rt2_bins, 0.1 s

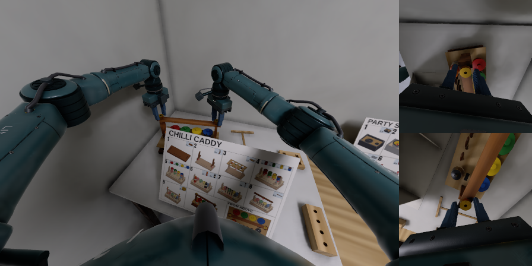R 603 -56 198, 0 0 -100, 86 51 0, 36. L 634 212 199, 0 0 -100, 88 -47 0, 36. Base. Camera 113 4 566, 74 3 -67, 4 -100 0

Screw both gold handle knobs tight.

0 128 128 128 128 128 171 172 128 128 128 128 128 171 171 128 128 128
